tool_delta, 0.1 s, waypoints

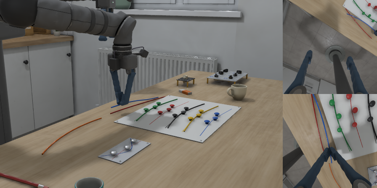R -61 319 1071, 0 100 0, 75 0 -66, 0. L -140 132 1396, 0 100 0, -19 0 -98, 124. Camera 1165, 0 26 96, 100 -1 0

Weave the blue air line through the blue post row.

R518515403499499491500
